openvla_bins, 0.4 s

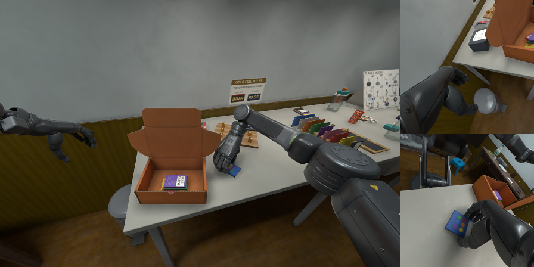R 118 138 564, -1 83 56, -66 42 -62, 53, tips 15 10 124, 21 78 125, 4 78 125, -13 79 122, -27 81 109. L -406 58 450, 0 82 57, -41 52 -75, 64, tips 15 -7 124, 21 -86 126, 4 -86 125, -13 -87 122, -26 -82 111. Base. Camera 447, 0 -82 -57

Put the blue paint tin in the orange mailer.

128 128 128 128 128 128 100 128 129 127 128 127 127 128 130 127 128 128 128 128 124 128 128 128 128 128 128 128 170 128 128 128 128 128 128 128 128 128 128 128 128 128 128 128 128 128 128
